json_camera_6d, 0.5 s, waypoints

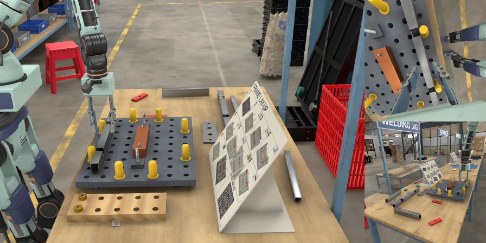R -267 16 1387, 2 90 43, -100 2 0, 46. Base. Camera 1523, -2 -91 -42
{"arm": {"position": [-0.267, 0.016, 1.387], "rotation": [0.008, 0.425, -0.905, -1.000, 0.022, 0.002], "gripper": 0.046}, "base": [0.000, 0.000, 0.000]}

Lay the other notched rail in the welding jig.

{"arm": {"position": [-0.269, -0.030, 1.366], "rotation": [0.009, 0.432, -0.902, -1.000, 0.017, -0.001], "gripper": 0.046}, "base": [0.000, 0.000, 0.000]}
